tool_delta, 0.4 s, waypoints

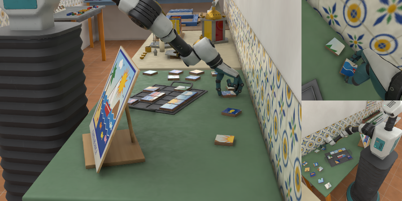R 304 525 1699, -1 100 1, 99 1 10, 52, tips 15 13 124, 23 79 125, 6 80 125, -10 40 63, -21 39 57. Base. Camera 1341, -1 31 95, 100 4 0

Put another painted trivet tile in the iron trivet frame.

R510496470500500503485t501514499i500492499m500493499r500500496l500500497 B500500500
